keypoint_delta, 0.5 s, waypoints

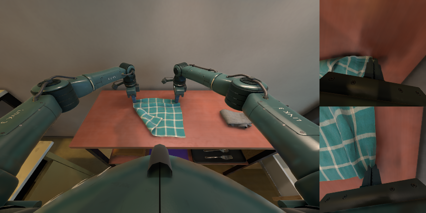R 108 474 496, 0 100 -3, -3 3 100, 2. L -162 474 494, 1 100 -2, -18 2 98, 2. Base. Head 0 47. Camera 1267, 0 73 68, 100 0 0

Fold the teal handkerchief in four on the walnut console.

R501464486501501502500500511 L502465488498499509499500500 B500500500
